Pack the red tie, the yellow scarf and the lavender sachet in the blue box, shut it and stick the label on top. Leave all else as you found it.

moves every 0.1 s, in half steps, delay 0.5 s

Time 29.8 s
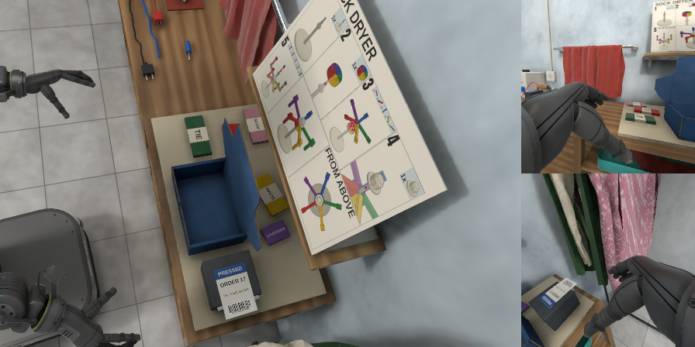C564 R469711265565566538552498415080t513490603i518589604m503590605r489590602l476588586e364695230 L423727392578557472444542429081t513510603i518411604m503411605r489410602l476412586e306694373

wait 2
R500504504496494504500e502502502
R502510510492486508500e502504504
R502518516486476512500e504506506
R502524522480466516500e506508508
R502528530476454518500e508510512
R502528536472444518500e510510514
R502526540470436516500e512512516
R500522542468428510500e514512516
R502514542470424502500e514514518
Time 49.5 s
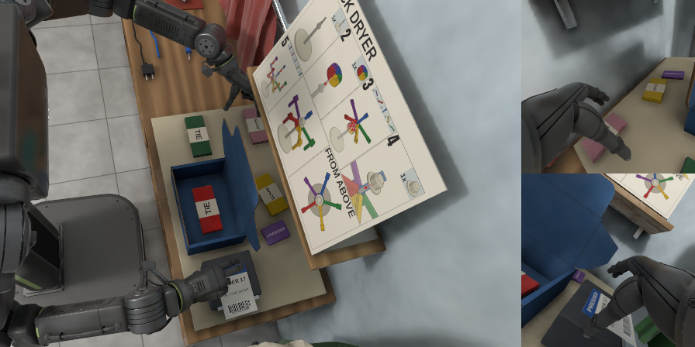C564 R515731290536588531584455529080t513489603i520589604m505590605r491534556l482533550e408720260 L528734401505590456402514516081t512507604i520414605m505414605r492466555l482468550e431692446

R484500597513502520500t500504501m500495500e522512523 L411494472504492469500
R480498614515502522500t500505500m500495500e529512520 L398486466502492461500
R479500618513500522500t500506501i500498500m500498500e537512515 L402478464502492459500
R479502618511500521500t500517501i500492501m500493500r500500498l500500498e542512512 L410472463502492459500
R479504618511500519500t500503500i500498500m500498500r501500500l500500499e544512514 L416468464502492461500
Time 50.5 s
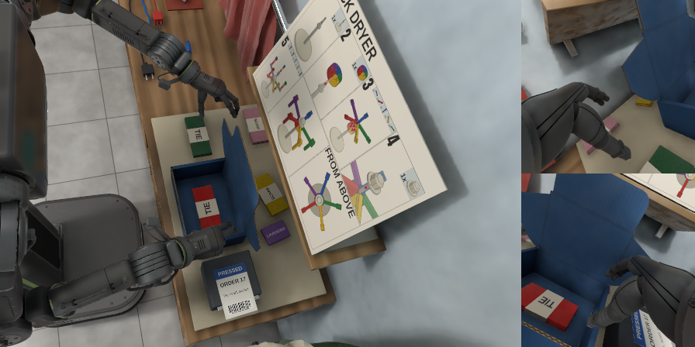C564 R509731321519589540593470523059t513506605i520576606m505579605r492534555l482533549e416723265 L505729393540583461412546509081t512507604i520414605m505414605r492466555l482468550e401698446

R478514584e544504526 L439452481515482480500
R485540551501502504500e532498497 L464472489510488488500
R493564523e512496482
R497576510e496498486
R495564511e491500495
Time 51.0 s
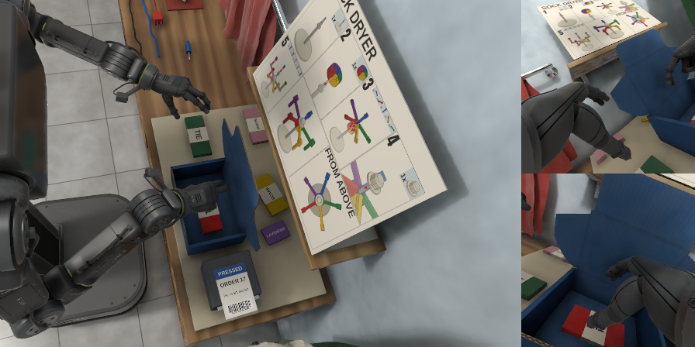C564 R504732345512589543595477521069t513498604i520580606m505581605r492534555l482533550e427725273 L489719387562573473425566506081t512507604i520414605m505414605r492466555l482468550e373707426

R492538517e499502504
R490514526e509502509
R490502530e520500509
R491500534e527500508
R489500534e531498508
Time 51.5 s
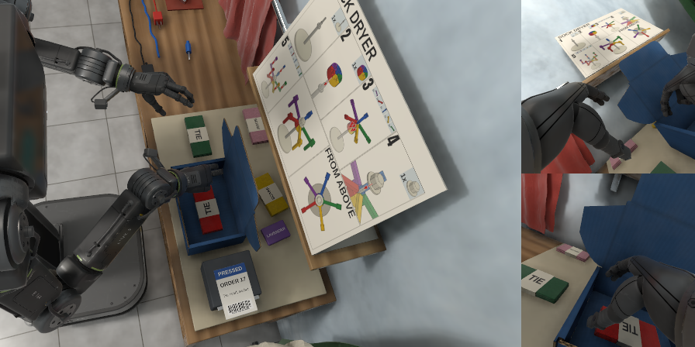C564 R501743355511590543596479519069t513498604i520580606m505581605r492534556l482533550e430725272 L483714385569570481429571505081t512507604i520414605m505414605r492466555l482468550e366707419

R489500536i501501500e534498509
R489500536e526500514
R490500530e514500516
hold
R498494500
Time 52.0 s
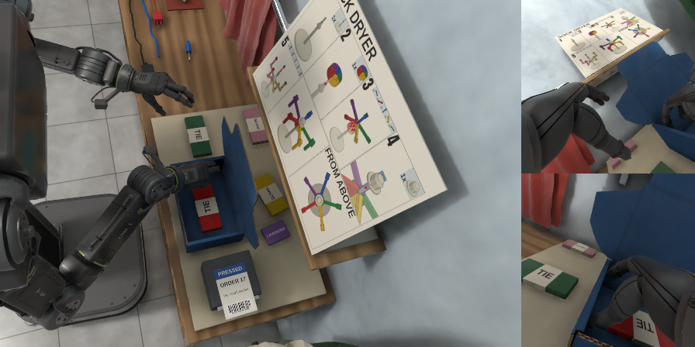C564 R499747362511590543596479519069t512498604i519580606m505581605r492534556l482533550e434725274 L483714385569570481429571505081t512507604i520414605m505414605r492466555l482468550e366707419

R502490484i501499499
R504474475
R504450475
R506432483i500501500
R503424492
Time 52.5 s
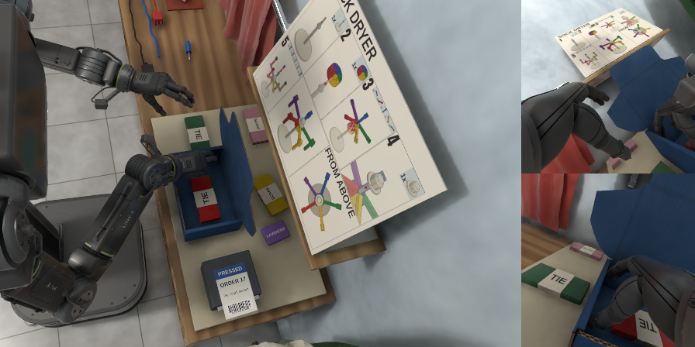C564 R497747368511590543596479519070t512498604i520581606m505581605r492534556l482533550e437725277 L483714385569570481429571505081t512507604i520414605m505414605r492466555l482468550e366707419

R501438496
R498464498
hold
hold
R500498498
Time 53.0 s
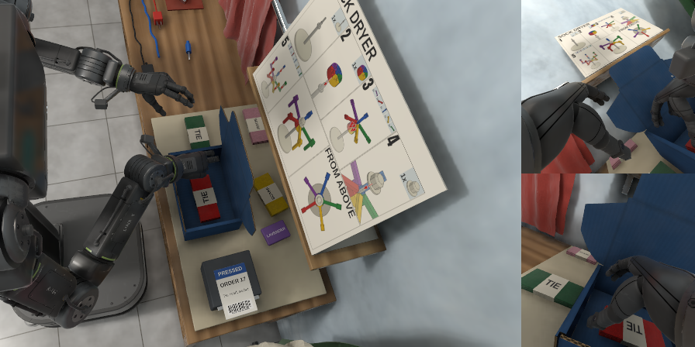C564 R499736364511589543596479519070t513498604i520581605m505581605r492534556l482533550e440724275 L483714385569570481429571505081t512507604i520414605m505414605r492466555l482468550e366707419

Re508500497
hold
hold
hold
hold
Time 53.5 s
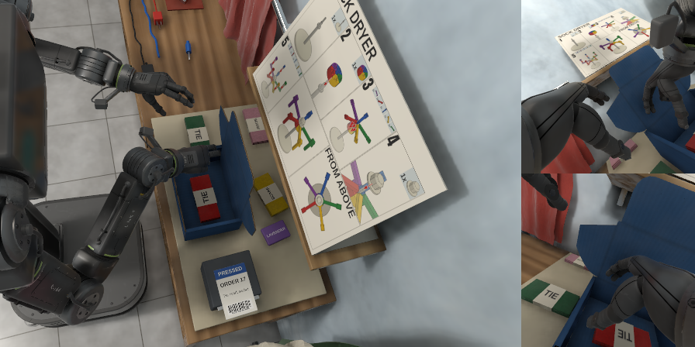C564 R499731363511590543596479519070t513498604i520581605m505581605r492534556l482533550e441724276 L483714385569570481429571505081t512507604i520414605m505414605r492466555l482468550e366707419

hold
R498498498 L499498496
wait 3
R501504451511502505500t500498500i500502500m500502500
R504510404519506507500t500492499i499506500m500508500
R512512371524508511500t500492499i499507500m500509500e466468363
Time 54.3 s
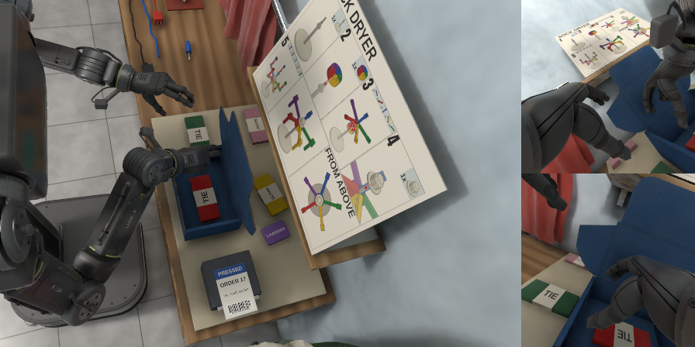C564 R499731363511590543596479519070t513498604i520581605m505581605r492534556l482533550e442724275 L483714385569570481429571505081t512507604i520414605m505414605r492466555l482468550e366707419

R517512364524508513500i500505499m500506500e474454360
R523510367518508516500e485442367
R532510372514508516500i500501500e497434379
R545510378507508519500e515428395
R556510383503510522500e532426411
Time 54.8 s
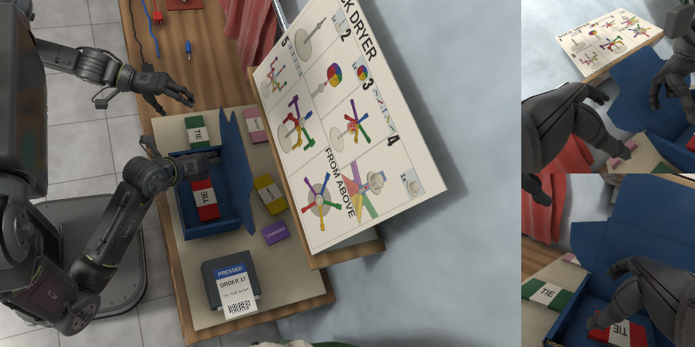C564 R499732354509587549597481516080t513493604i520586605m505586605r492534556l482533550e438722261 L483714385569570481429571505081t512507604i520414605m505414605r492466555l482468550e367707419

R566508398497510525500
R574508413494508525500
R581506434492506525500
R588508453494506525500
R603510475495504523500
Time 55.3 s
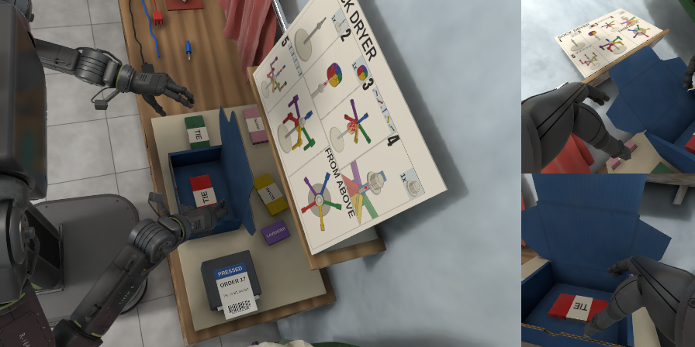C564 R506735325501581559599492508080t513490603i520590604m505589605r492534556l482533550e438707235 L483714385569570481429571505081t512507604i520414605m505414605r492466555l482468550e366707419

R615514496497502521500
R615520524500494514500
R606526551503486506500
R588532574503478495500
R569534589504470485500
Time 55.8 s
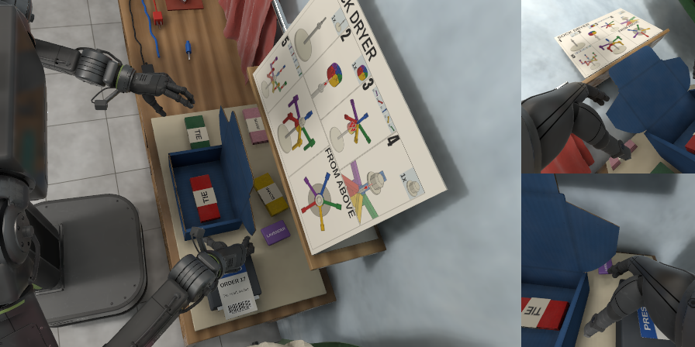C564 R524737308488582556599512503080t513490603i520589604m505589605r492534556l482533550e454699231 L483714385569570481429571505081t512507604i520414605m505414605r492466555l482468550e366707418

R548536592505466479500
R533536588504464475500
R522534584504464475500
R516534581502464473500
R509532577502464473500
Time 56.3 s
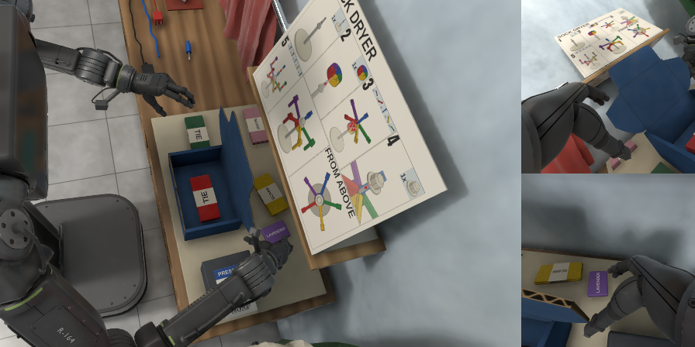C564 R549744319477580555597518515080t513490603i520589604m505589605r492534556l482533550e473702250 L483714385569570481429571505081t512507604i520414605m505414605r492466555l482468550e366707418

R504530570503468475500
R501518548502478484500
hold
hold
R498500500500500498500
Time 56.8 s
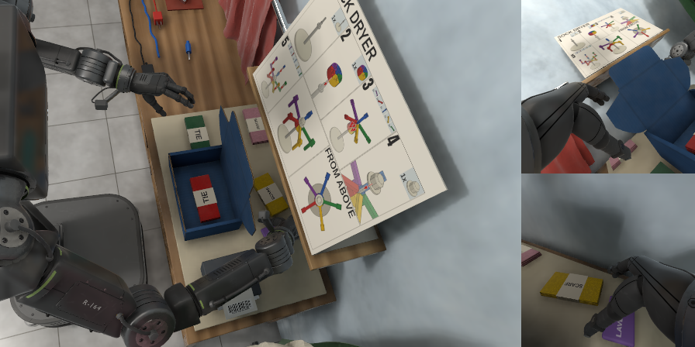C564 R555751336476582552592502540080t513490603i520589604m505589605r492534556l482533550e480704269 L483714385569570481429571505081t512507604i520414605m505414605r492466555l482468550e366707418

hold
hold
R498520498t500502501i500497501m500497500
R497536496t500508501i500492501m500492500
R495534497t500512501i500489501m500488500
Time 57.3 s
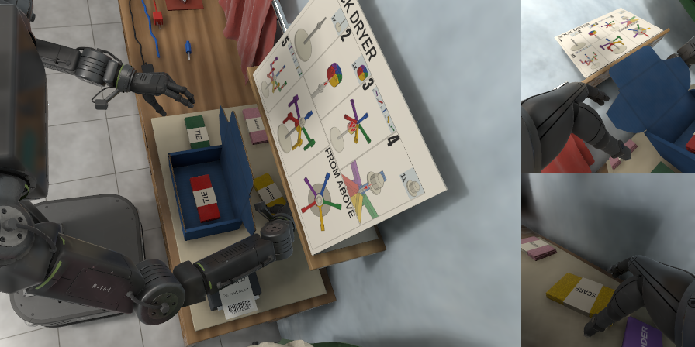C564 R555754343477584550586493551080t513490603i520589604m505589605r492534556l482533550e482704275 L483714385569570481429571505081t512507604i520414605m505414605r492466555l482468550e366707418

Rt500511501i500488500m500488500
R498504498i500489500m500488500
Ri500489500m499488500
Rt499508499i500490500m500489500
R498502502t499511500i500501500m500495500
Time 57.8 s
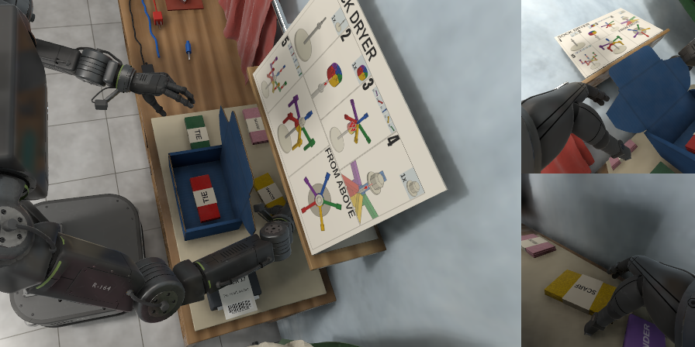C564 R555759343477584550586493551073t513496604i520581606m505582605r492534556l482533550e481704278 L483714385569570481429571505081t512507604i520414605m505414605r492466555l482468550e366707418

R496486503t498503500m500495500
R497468496500502500500t498499500m499495500
R505456467499514504500t500503500i500499499m500499499
R513456434497528508500t501511500i500496499m500498499r500500499l500500499
R513460409495536511500t501518500i500493500m500496499r500500497l501500498
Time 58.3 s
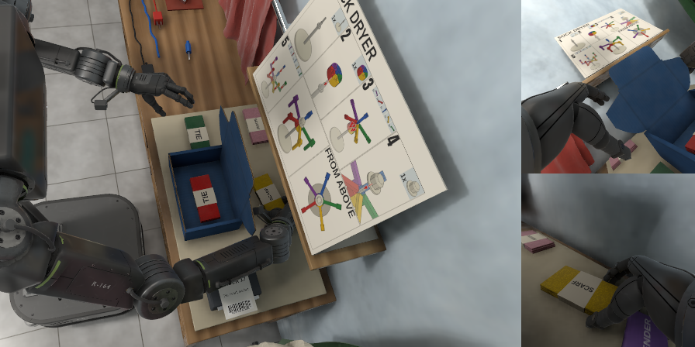C564 R555759343478584550586493551057t514500604i520568606m506570605r492534556l482533550e482704278 L483714385569570481429571505081t512507604i520414605m505414605r492466555l482468550e367707418

R508462404491538509500t501517500i500493500m500492499
R496464406489534506500t500516500i499493500m500488498l501500498
R487464411486530502500t500515499m500485497r500500498l500500498
R474466419484524498500r500500498
R465466426483518496500m500487497r500500498l500500498e465484426
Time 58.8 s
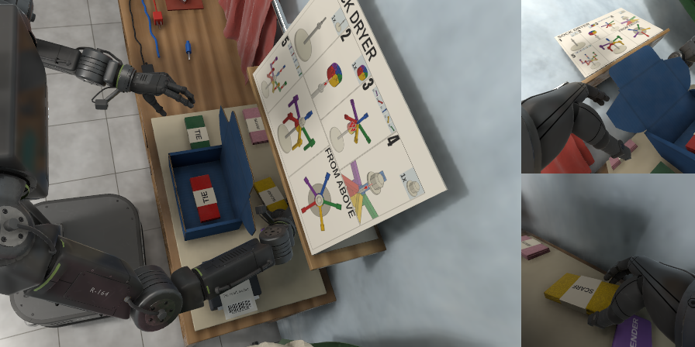C564 R557752336480584551591496541053t513503604i520569605m505569605r492534555l482533550e480704267 L483714385569570481429571505081t512507604i520414605m505414605r492466555l482468550e366707418

R452466430481512495500
R440466432478508491500r500500498l500501498
R431468439477502491500
R426468448478498489500
R421470459480492491500r500501498l500501499
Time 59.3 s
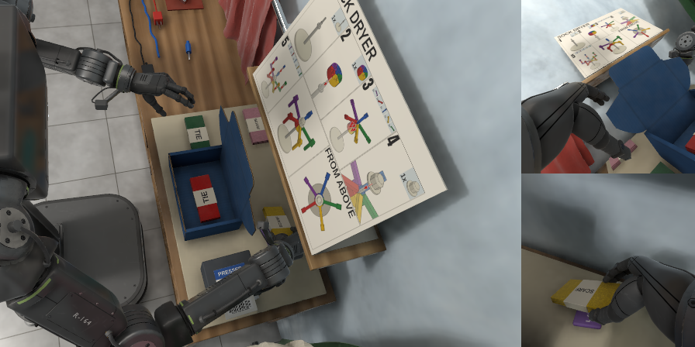C564 R555744316490589546598501518048t514506605i519565605m505569606r492533551l482533546e472702249 L483714385569570481429571505081t512507604i520414605m505414605r492466555l482468550e366707419

R420470467482488490500
R416472476485482492500t497511499i500491499m500488498l500501499
R416466480489480494500t495511499m500486497r500501499
R420462489496474499500
R423456501504470501500t498514499i499494499
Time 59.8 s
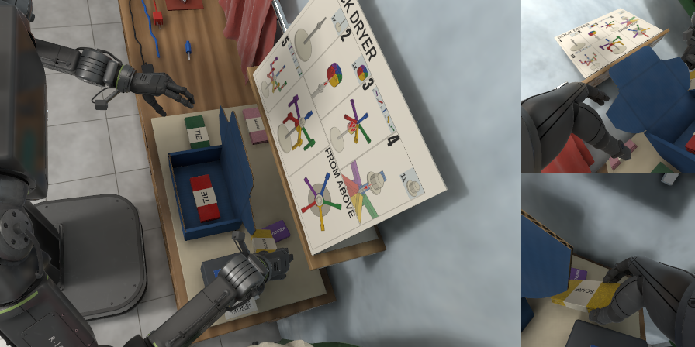C564 R542737301499595531599496514048t514507605i519566605m505569606r492533549l482534544e461696233 L483714385569570481429571505081t512507604i520414605m505414605r492466555l482468550e366707419

R430452520515470504500t500516499i499496500m500489498r499501500
R439452541525472504500
R447460568533482503500
R455472591536492501500
R457488609534504495500t501514499i500499499r500501499
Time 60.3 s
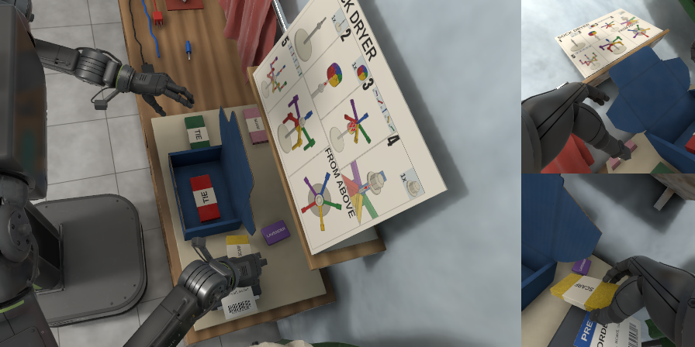C564 R524730296501597523596492529048t513505605i520563605m505568606r492535547l482535543e453684220 L483714385569570481429571505081t512507604i520414605m505414605r492466555l482468550e367707419

R460500617531516491500
R461510621526526486500
R463516619522532483500
R463520610518534481500
R468518598514534482500e409602638
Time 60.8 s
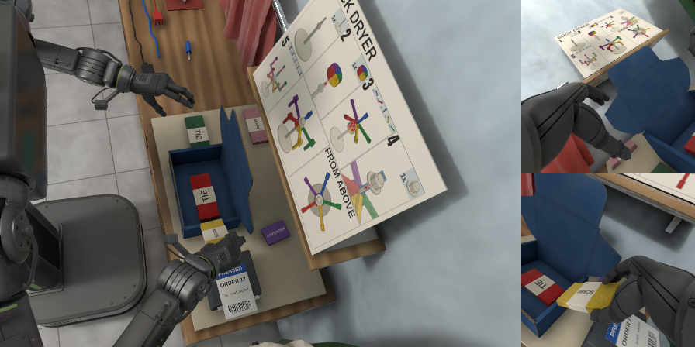C564 R512721309496591542591486540046t512506605i519561605m505569606r491536547l482535543e451686220 L483714385569570481429571505081t512507604i520414605m505414605r492466555l482468550e367707418

R479512564508524487500
R488506530
hold
hold
hold
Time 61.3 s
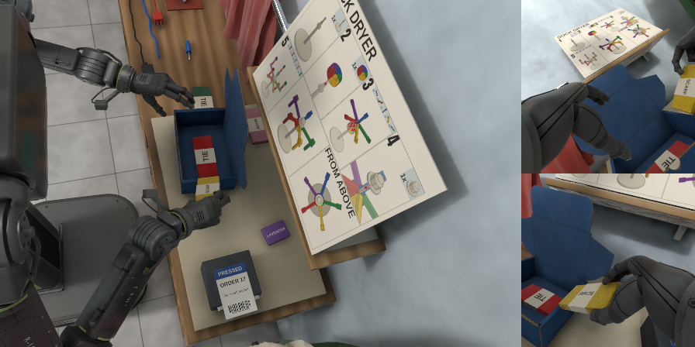C564 R504724335516581556594470517046t513506605i519560604m505569606r491536547l482535543e435716247 L483714385569570481429571505081t512507604i520414605m505414605r492466555l482468550e367707418

hold
hold
R500500502
hold
hold
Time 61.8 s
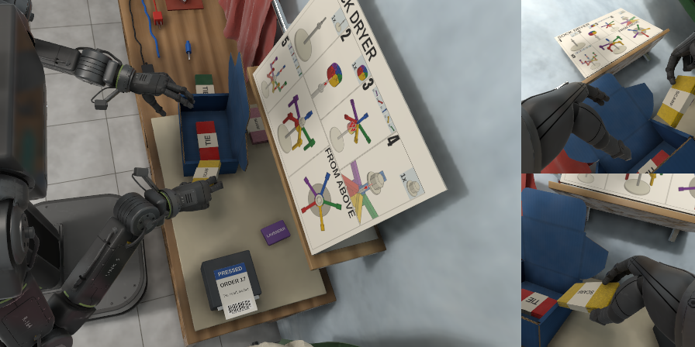C564 R503725341524579556593466509046t513506605i519560604m505569606r491536547l482535543e431719253 L483714385569570481429571505081t512507604i520414605m505414605r492466555l482468550e366707418

hold
R498476498 L514514528496496513500t500501500i500499500m500499500
R500452500 L528528557490494526500t500503499i500497499m500497500
R500442512 L535536578485492537500
R500450530 L535536586485492538500
R500470559498498500500 L526530593485490538500m500499500
R500486585498496500500 L514526599485490538500
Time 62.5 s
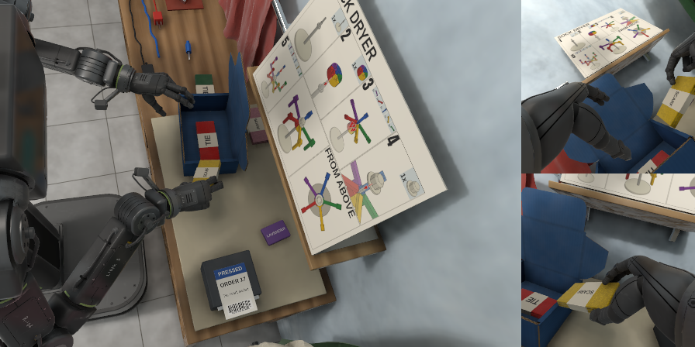C564 R503724341524579556593466509046t513506605i519560604m505569606r491536547l482535543e432720253 L484715386568571481428569504081t512508604i520414605m505414605r492466555l482468550e367707420

R498494601496494499500e536520598 L505522604485490538500
R497498607496494499500 L499520605487492538500
R497498607496494499500 L493518604487492538500
R499498607498494498500 L488520601487492538500e530382568
R499498605498494498500 L482520598487490536500e539376557
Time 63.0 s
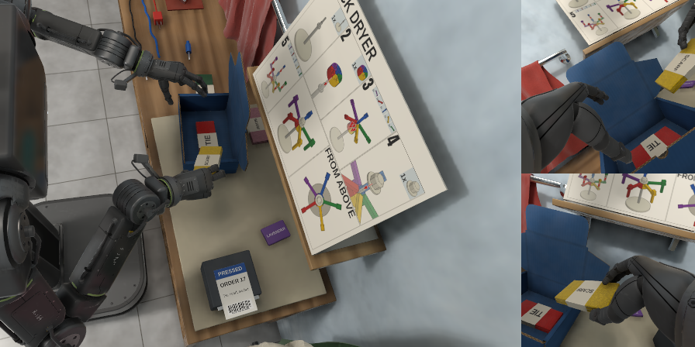C564 R503715348523580556594466510046t513506605i519560604m505569606r491536547l482535543e438723264 L490722403549584476413548493081t512510603i520411604m505411605r492466555l482468550e378698440

R499500603498494498500 L481520590487490534500e545374548
R497512589e524488567 L487512561491494523500e539410531
R498524571498496500500e534486540 Le522458513
R498522541m500487496e529490516
R498510516500498500500
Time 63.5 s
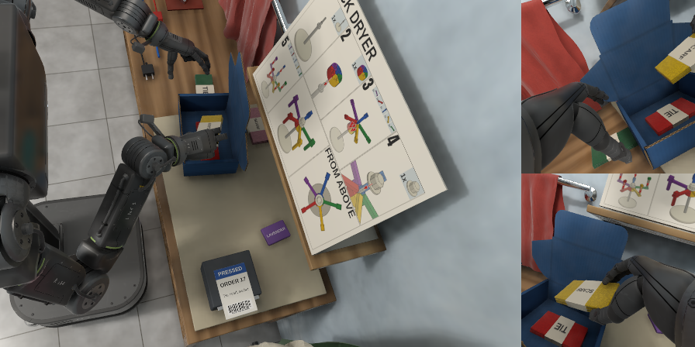C564 R503715373522581554593466515046t513506605i519560604m505569606r491536547l482535543e444724287 L488728426524592468403519484081t512510603i520411604m505411605r492466555l482468550e386672458

hold
hold
hold
hold
hold
